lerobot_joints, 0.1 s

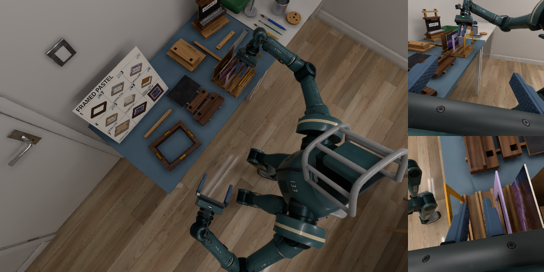R joints 40 69 -14 79 -75 100 -65, 458 -441 139, 20 58 -79, 94 -33 0, 22. L joints 31 49 -16 111 -46 70 -67, 398 134 225, -6 -100 -7, -98 8 -20, 110. Torso joints 253. Base. Camera 449 179 1154, 7 -23 -97, -95 -31 0
{"right_j1.pos": 40.1, "right_j2.pos": 69.0, "right_j3.pos": -14.1, "right_j4.pos": 79.4, "right_j5.pos": -75.5, "right_j6.pos": 100.0, "right_j7.pos": -64.8, "right_grip.pos": 20, "left_j1.pos": 30.8, "left_j2.pos": 48.5, "left_j3.pos": -15.7, "left_j4.pos": 110.7, "left_j5.pos": -46.4, "left_j6.pos": 69.7, "left_j7.pos": -67.4, "left_grip.pos": 100, "t1.pos": 253.5, "forward.pos": 0.0, "left.pos": 0.0, "turn_left.pos": 0.0}

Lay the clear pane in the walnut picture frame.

{"right_j1.pos": 40.1, "right_j2.pos": 69.0, "right_j3.pos": -14.0, "right_j4.pos": 79.6, "right_j5.pos": -75.4, "right_j6.pos": 100.0, "right_j7.pos": -64.6, "right_grip.pos": 15, "left_j1.pos": 30.8, "left_j2.pos": 48.5, "left_j3.pos": -15.7, "left_j4.pos": 110.7, "left_j5.pos": -46.4, "left_j6.pos": 69.7, "left_j7.pos": -67.4, "left_grip.pos": 100, "t1.pos": 253.5, "forward.pos": 0.0, "left.pos": 0.0, "turn_left.pos": 0.0}
